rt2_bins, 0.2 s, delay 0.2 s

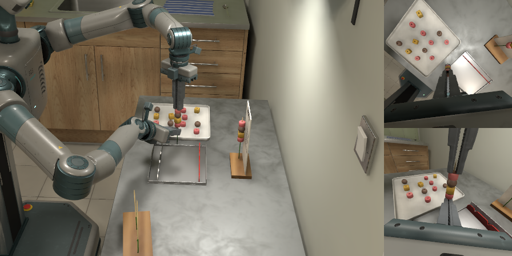R 635 -29 61, 54 72 -44, 80 -60 0, 2. L 639 -24 167, 0 0 -100, 80 -60 0, 7. Base. Camera 695 -1573 1005, 0 86 -51, 100 2 3

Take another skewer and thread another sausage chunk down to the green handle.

0 128 128 128 128 128 128 255 128 128 128 128 128 128 238 128 128 128
